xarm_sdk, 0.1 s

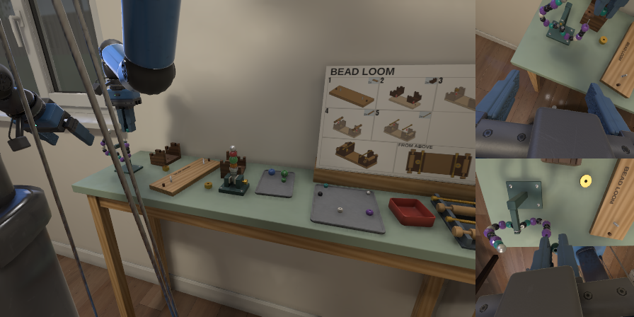R 518 21 995, 0 -1 -100, -26 -97 1, 12. L 372 127 1007, 67 -15 -73, -22 -98 0, 94. Base. Camera -312 -246 1197, 92 -10 -37, -11 -99 -2
right.set_servo_cartesian([517.9, 21.5, 994.7, 179.6, 0.0, -15.2])
right.set_gripper_position(112)
left.set_servo_cartesian([372.1, 127.2, 1007.4, 179.7, -43.1, -12.3])
left.set_gripper_position(850)
base.move(0.0, 0.0, 0.0)

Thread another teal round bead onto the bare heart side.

right.set_servo_cartesian([520.2, 35.9, 995.2, 180.0, -0.1, -14.1])
right.set_gripper_position(0)
left.set_servo_cartesian([371.8, 126.8, 1007.5, 179.7, -43.2, -12.4])
